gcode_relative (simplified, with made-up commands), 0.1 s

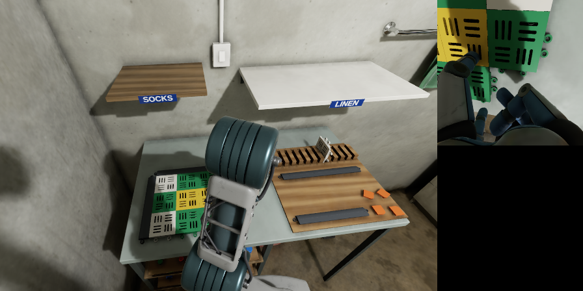R 406 24 846, -2 15 -99, -67 -74 -9, 52, tips 0 -87 158, -24 0 96, 0 -17 125, -87 0 158. Base. Camera 22 151 1540, 73 -11 -67, -15 -99 0

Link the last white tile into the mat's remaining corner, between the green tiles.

G91 G1 X-1.2 Y-2.1 Z8.0 A-1.6 B-0.3 C-0.5 S48.5
